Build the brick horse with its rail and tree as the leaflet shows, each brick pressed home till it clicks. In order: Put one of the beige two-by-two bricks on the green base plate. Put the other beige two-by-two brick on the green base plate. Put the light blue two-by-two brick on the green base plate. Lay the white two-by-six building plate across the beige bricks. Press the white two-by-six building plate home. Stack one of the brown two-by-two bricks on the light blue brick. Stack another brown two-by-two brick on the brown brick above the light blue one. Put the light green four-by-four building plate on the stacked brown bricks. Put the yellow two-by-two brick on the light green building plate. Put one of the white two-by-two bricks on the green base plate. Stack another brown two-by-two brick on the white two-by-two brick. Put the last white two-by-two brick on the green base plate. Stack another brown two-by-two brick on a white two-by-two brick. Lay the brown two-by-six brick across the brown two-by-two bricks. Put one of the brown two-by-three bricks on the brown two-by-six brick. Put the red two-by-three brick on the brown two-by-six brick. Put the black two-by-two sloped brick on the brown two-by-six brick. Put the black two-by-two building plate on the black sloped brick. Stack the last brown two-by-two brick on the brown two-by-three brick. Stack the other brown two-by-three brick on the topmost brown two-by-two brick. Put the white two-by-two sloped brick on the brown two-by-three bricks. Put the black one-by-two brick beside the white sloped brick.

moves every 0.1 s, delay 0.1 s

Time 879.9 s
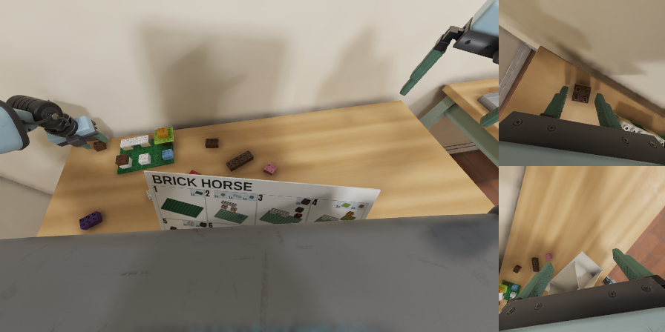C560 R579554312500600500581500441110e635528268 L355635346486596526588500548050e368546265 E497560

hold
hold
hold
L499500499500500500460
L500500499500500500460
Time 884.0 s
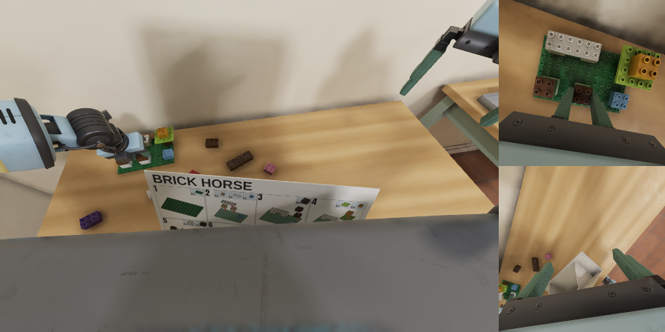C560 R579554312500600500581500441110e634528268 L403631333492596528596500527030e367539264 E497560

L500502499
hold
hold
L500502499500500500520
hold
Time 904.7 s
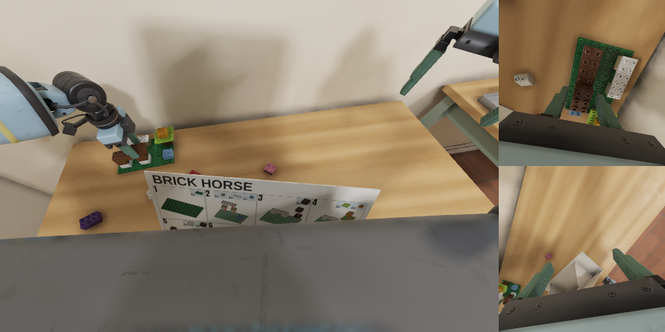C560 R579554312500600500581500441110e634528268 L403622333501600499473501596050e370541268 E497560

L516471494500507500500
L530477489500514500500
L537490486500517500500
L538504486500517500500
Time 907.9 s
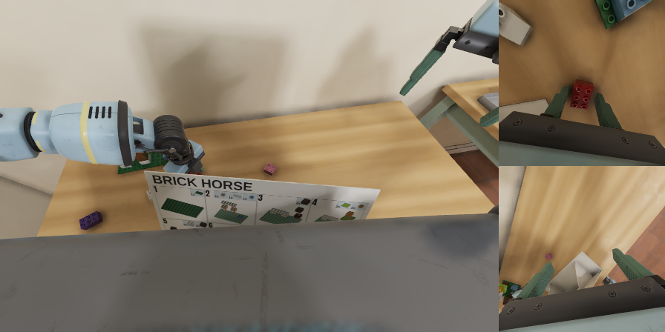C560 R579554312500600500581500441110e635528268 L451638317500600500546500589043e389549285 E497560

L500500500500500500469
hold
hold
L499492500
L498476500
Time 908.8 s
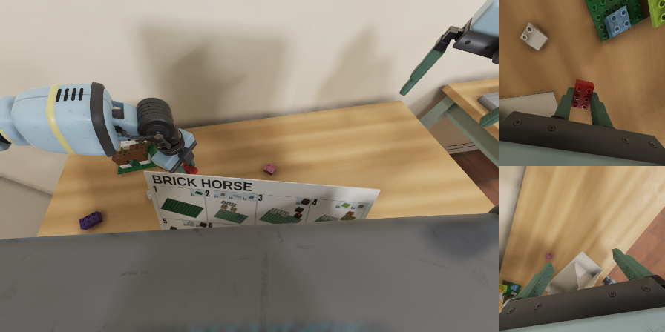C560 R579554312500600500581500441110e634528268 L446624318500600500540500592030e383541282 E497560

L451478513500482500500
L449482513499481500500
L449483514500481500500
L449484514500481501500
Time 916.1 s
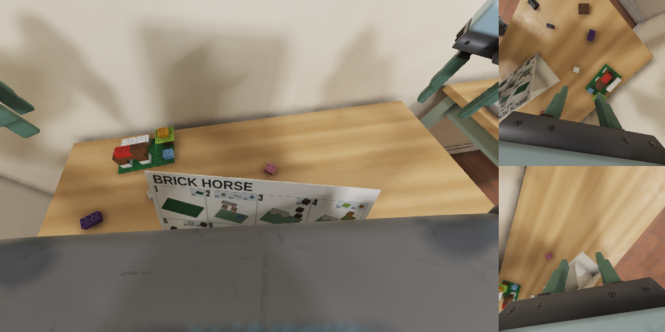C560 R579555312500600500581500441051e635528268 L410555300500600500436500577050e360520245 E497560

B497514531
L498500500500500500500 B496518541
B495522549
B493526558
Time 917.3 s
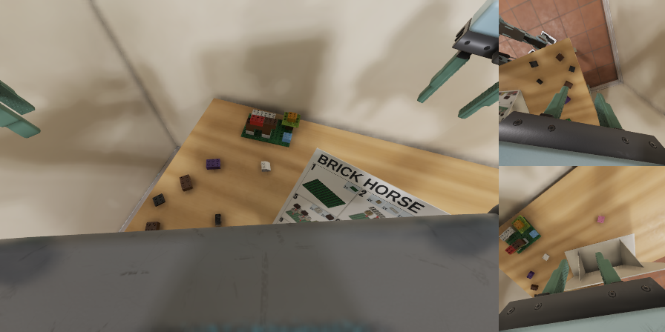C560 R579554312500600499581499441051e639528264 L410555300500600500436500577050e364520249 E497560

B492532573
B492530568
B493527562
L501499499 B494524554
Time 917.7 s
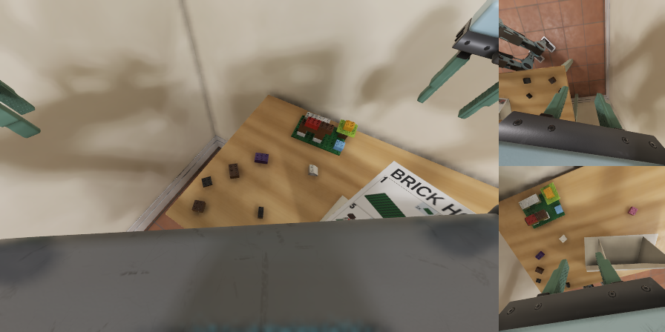C560 R579554312500600499581499441051e638528265 L410555300500600500436500577050e363520248 E497560

B495520546
B496516537
B498512527
B499507516
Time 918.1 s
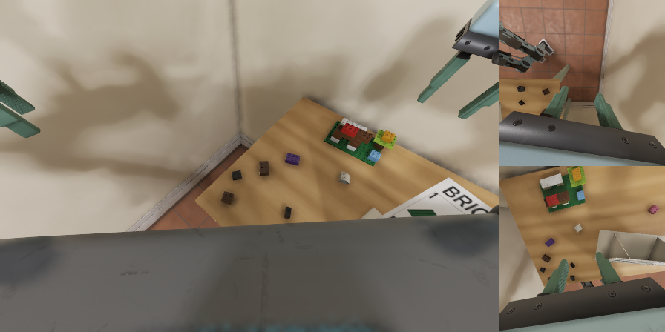C560 R579554312500600500581499441051e636528267 L410555300500600500436500577050e362520246 E497560

hold
hold
hold
hold
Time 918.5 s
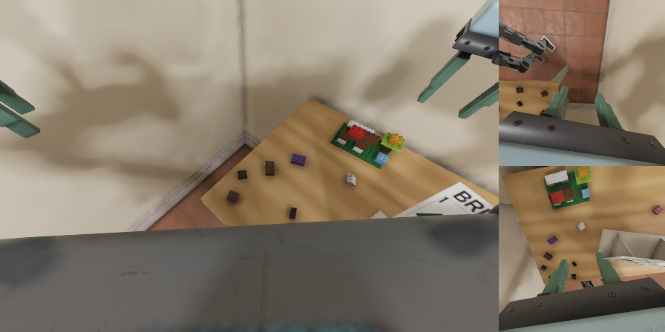C560 R579555312500600500581500441051e634528268 L410554300500600500436500577050e360520244 E497560

hold
R481508495500505500500
R463517489500511500500
R459523484500515500500
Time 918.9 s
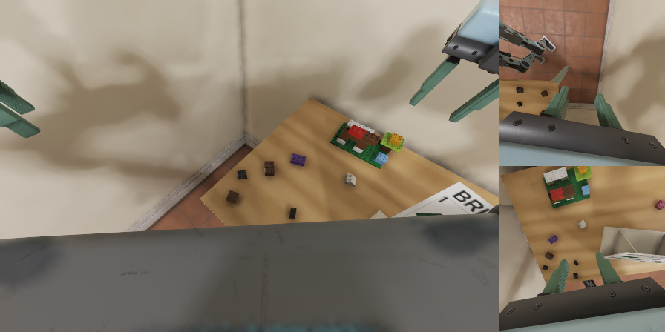C560 R574557311500600500578500437051e634528269 L410554300500600500436500577050e360520245 E497560

R463525481500517500500
R467525480500519501500
R470523480500519501500e490498513
R471522481500519501500
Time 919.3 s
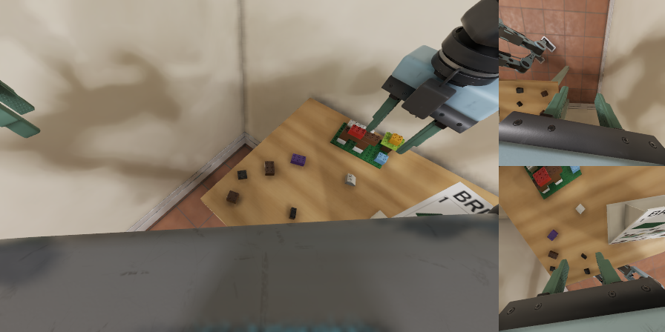C560 R558567303500600500559500419051e629529276 L410555300500600500436500577050e361520245 E497560

R471521482499519501500
R472521483499519501500
R473520483500519500500
R474520483500520500500
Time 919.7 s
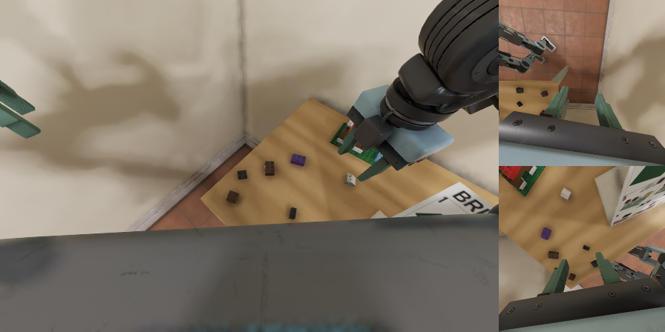C560 R546577295500600500534500406051e623529283 L410555300500600500436500577050e361520245 E497560

R474519483500519501500e479501520
R474519484499519501500e476499520
R474519484499519500500
R475519484500519500500
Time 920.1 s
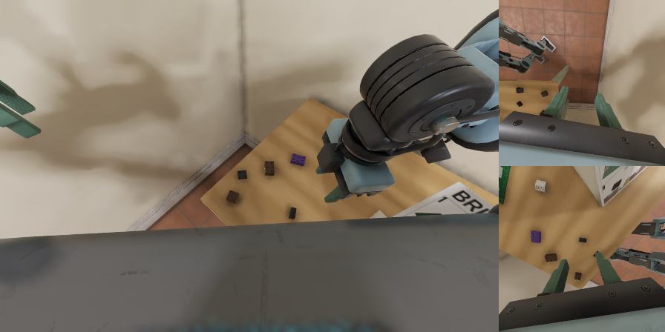C560 R535585288500600500506500400051e613530293 L410555300500600500436500577050e361520245 E497560

R475520483500519500500
R474519483500519501500
R473520483500519501500
R474522484500520500500
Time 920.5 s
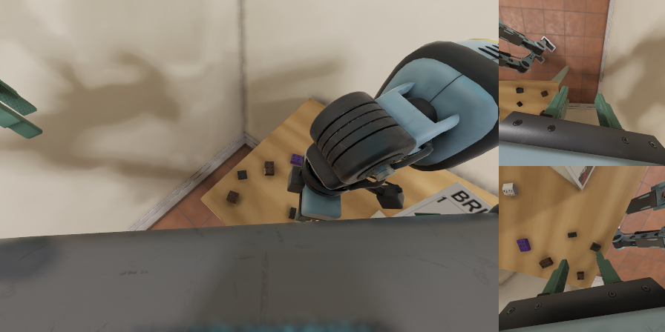C560 R524594280500600500478500402051e599532302 L410555300500600500436500577050e361520245 E497560

R475525484499520500500e464514516
R477529486499519501500
R481533488500519501500
R485538491500519500500
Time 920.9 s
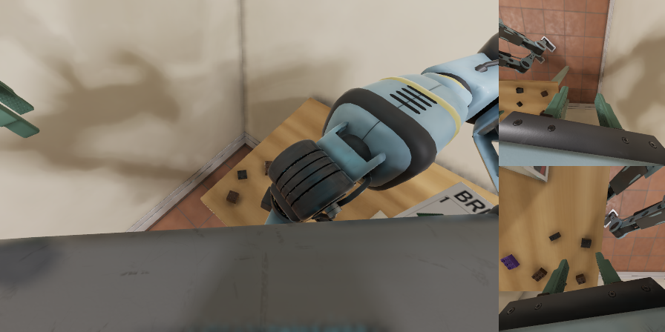C560 R514605273500600500451500413051e584538308 L410554300500600500436500577050e361520245 E497560

R489543493500519500500
R494544496500518500500
R499540498500515500500e498528496
R501528499500508501500
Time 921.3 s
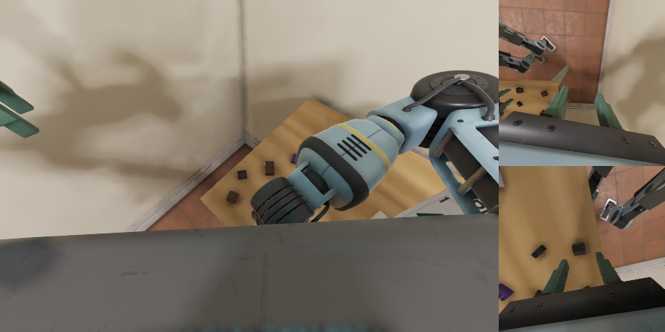C560 R510623271501600500430500429051e576553309 L410554300500600500436500577050e361520245 E497560

R500514500500503501500
R500505500
hold
hold
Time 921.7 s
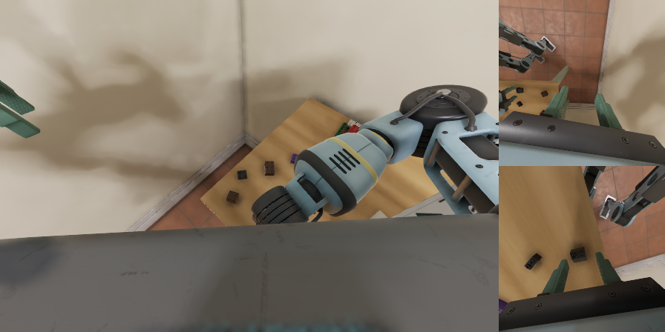C560 R510629271500600500426500432051e576558308 L410555300500600500436500577050e361520245 E497560

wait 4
R502509503
R505518505
R504520503
R502516501
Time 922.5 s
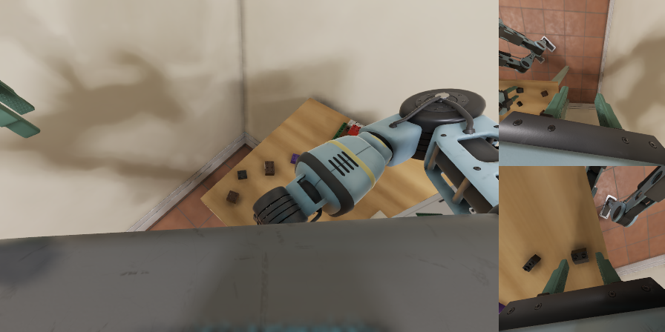C560 R511633272500600500426500432051e578560307 L410555300500600500436500577050e361520245 E497560

R500509500501500500500
R500503500
hold
hold
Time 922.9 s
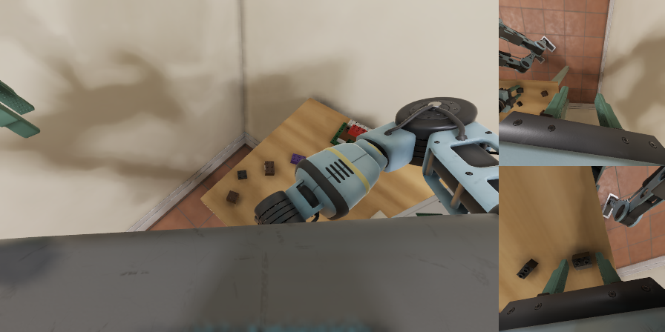C560 R512637272500600500426500432051e578563306 L410555300500600500436500577050e361520245 E497560

R500500500500500500460
R500500500500500500460
R500500500500500500460
R500500500500500500469
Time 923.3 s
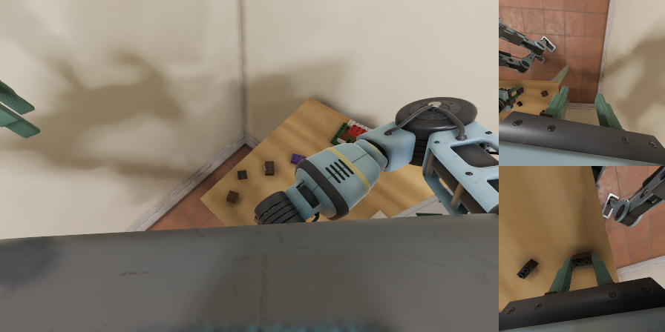C560 R512637272500600500426500432031e578563306 L410555300500600500436500577050e361520245 E497560

hold
hold
R500491501
R501476501e501482504
R507465508e510471504
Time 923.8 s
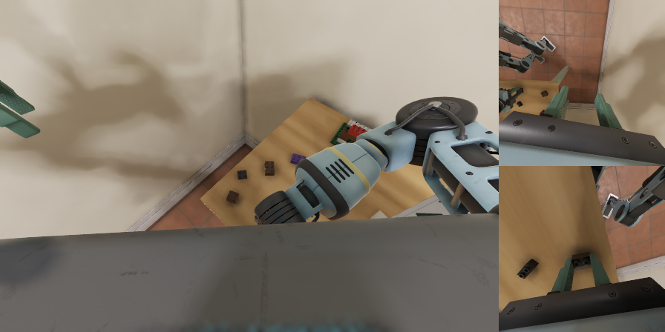C560 R512636272500600500426500432030e578562306 L410555300500600500436500577050e361520245 E497560

R516462520500499500500
R526468531500498500500
R532479538500497499500
R534488541500497499500
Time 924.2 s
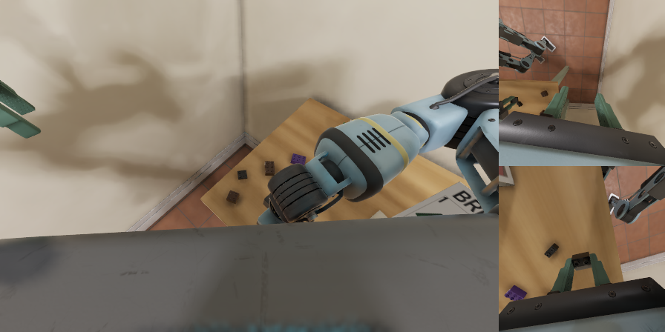C560 R518621280500600501427500431030e589549306 L410555300500600500436500577050e361520245 E497560

R535491543500497500500
R536492544e538485478
R536493544500497500500e530486480
R535493544501497500500
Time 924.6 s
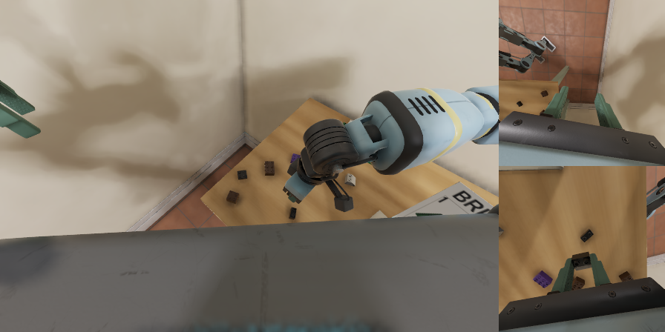C560 R533617298500600500430500429030e607542298 L410555300500600500436500577050e361520245 E497560

R535493543501497499500
R536492544501497499500
R536492543500497500500
R536492543500497500500
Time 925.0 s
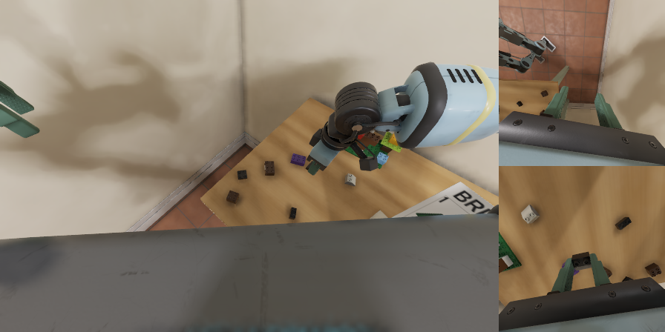C560 R548613317500600500433500426030e617539290 L410554300500600500436500577050e361520245 E497560

R535493543501497499500
R535493544501497499500e502496498
R535493543500497500500e499496501
R536493543500497500500e495497505
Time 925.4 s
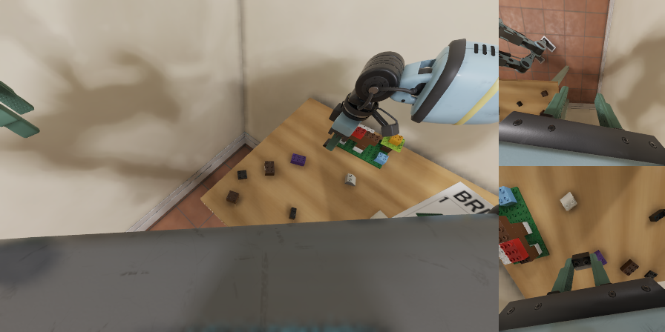C560 R563610336500600500436500423030e620538288 L410554300500600500436500577050e361520245 E497560

R536494543
R532498540501498499500
R528507534501498499500
R519512524501498500500
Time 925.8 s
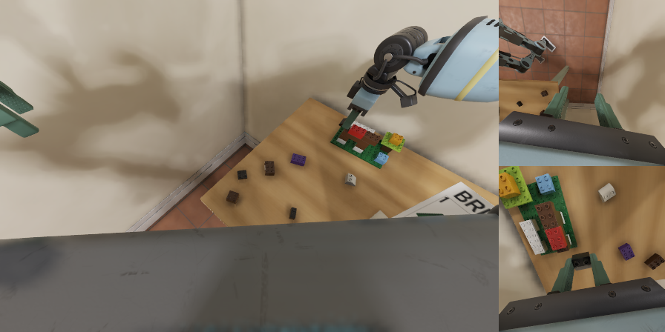C560 R578608354500600499439499421030e617537290 L410554300500600500436500577050e361520245 E497560

R509511511
R501507502
hold
hold
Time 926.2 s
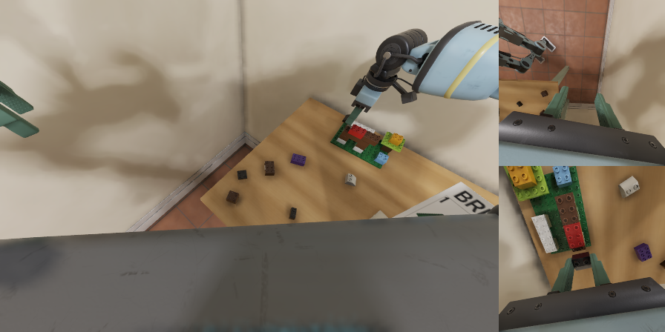C560 R583612360500600500440500420030e615540292 L410554300500600500436500577050e361520244 E497560

hold
hold
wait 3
R504505502499501499500
R506509503
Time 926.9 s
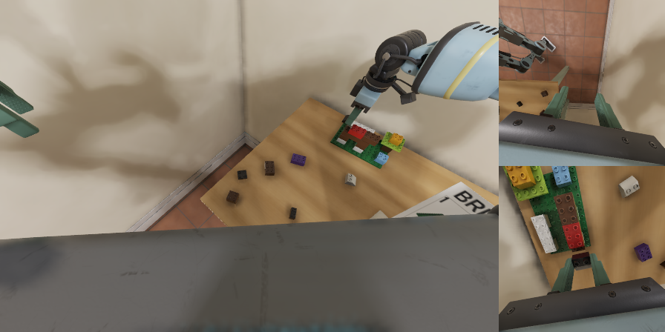C560 R582612360500600500440500420030e615540292 L410554300500600500436500577050e361520245 E497560

R505508502
R501504501
R500505501
R500509500
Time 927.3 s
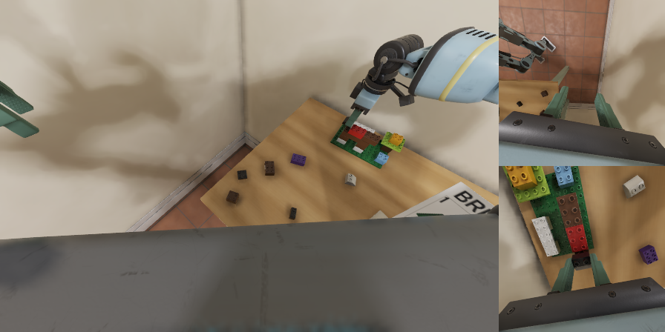C560 R584615361501600499440500420030e614542293 L410554300500600500436500577050e361520244 E497560

R501510500
R501509499
R500506499
R500504500
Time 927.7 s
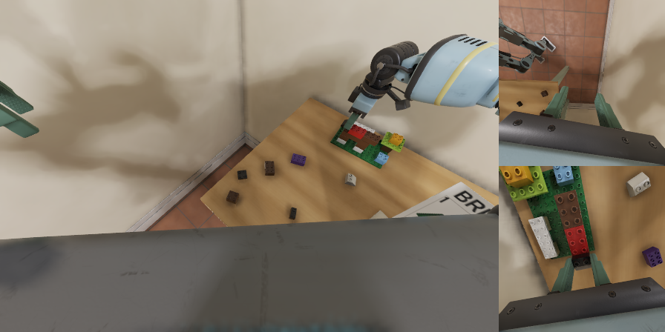C560 R584618361501600499440500420030e613543293 L410554300500600500436500577050e361520244 E497560

R500503500
R500504500
R500507500
R500509500
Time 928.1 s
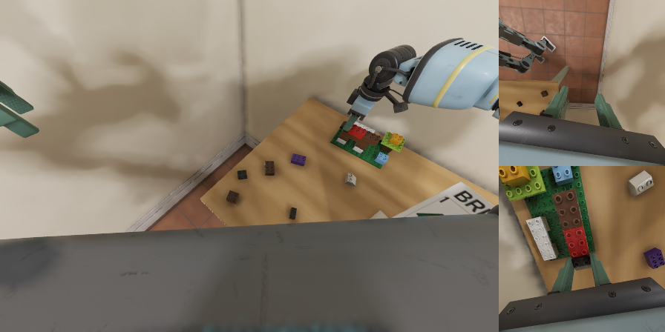C560 R585620361501600499440500420030e613544293 L410554300500600500436500577050e361520245 E497560

R500508500
hold
R500504500
R500501500
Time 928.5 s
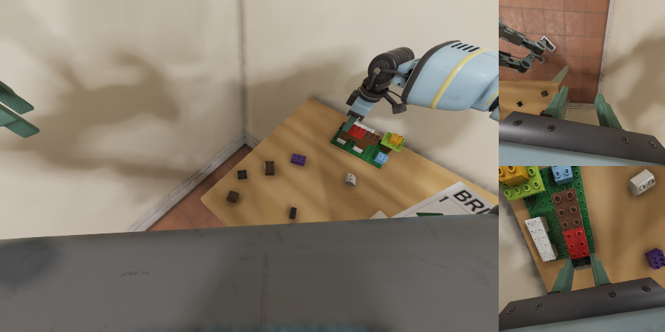C560 R585621361501600499440500420030e613545294 L410554300500600500436500577050e361520245 E497560

R500500500
hold
hold
R500500500500500500520
hold
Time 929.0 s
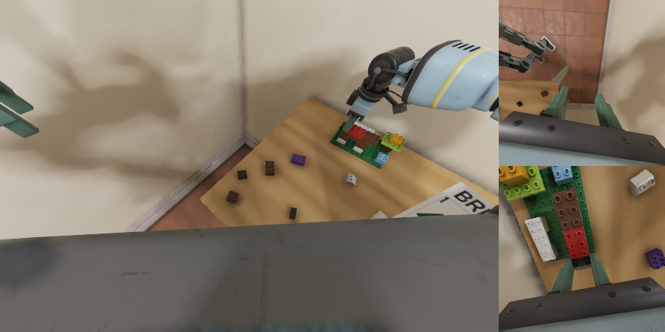C560 R585621361501600499440500420030e613545293 L410554300500600500436500577050e361520245 E497560

hold
hold
R498493499
R493480497
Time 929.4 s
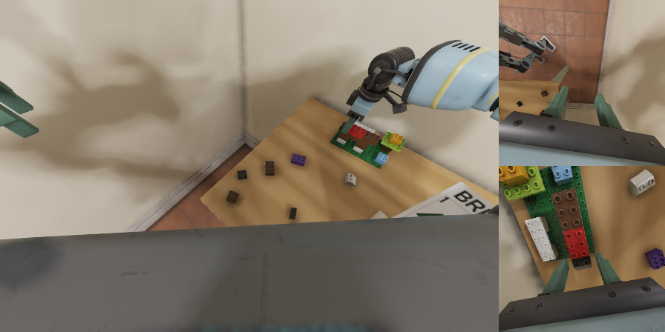C560 R584621361501600499440500420050e613545293 L410554300500600500436500577050e361520245 E497560

R481476492500503500500
R465483486500506500500e498486501
R454494481500509500500
R450501480500510500500
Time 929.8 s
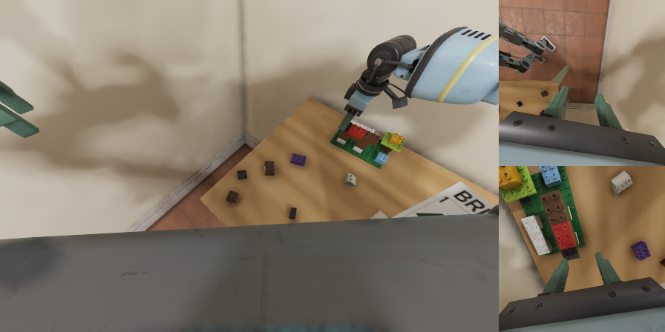C560 R576613358501600499436500423050e613540293 L410554300500600500436500577050e361520245 E497560

R451506479499511500500
R450506479499512501500
R450507479500512501500
R450507479500513500500
